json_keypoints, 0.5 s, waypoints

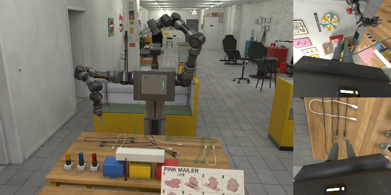R 420 -387 204, -5 13 -99, 94 34 0, 24. L 304 -82 870, 37 -84 -41, 9 47 -88, 11. Base. Camera 2122 130 943, -95 -9 -30, -10 100 0
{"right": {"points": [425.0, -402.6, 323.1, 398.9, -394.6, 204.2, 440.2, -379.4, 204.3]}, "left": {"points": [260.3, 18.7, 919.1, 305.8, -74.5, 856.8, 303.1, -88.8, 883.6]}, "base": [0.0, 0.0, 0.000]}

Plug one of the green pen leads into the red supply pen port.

{"right": {"points": [424.8, -402.5, 323.2, 398.8, -394.4, 204.3, 440.1, -379.3, 204.4]}, "left": {"points": [249.6, 19.4, 970.0, 299.6, -84.2, 934.3, 298.2, -89.5, 953.5]}}
